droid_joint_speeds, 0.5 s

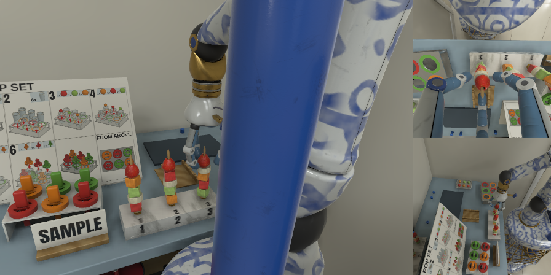R joints -29 -13 -25 132 -7 59 -52, 326 0 145, 0 -1 -100, 49 87 -1, 45, tips 0 -30 147, 26 15 146, -27 16 147. Torso joints 474. Base. Camera -178 248 438, 82 -41 -40, -43 -90 5

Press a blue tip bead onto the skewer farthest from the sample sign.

[0.01, -0.12, 0.06, -0.23, -0.02, 0.35, 0.03, 0.71, 0.000, 0.006, 0.000, -0.004, -0.002, 0.000, 0.007, -0.004, -0.002, 0.000, 0.000, 0.000, 0.000]
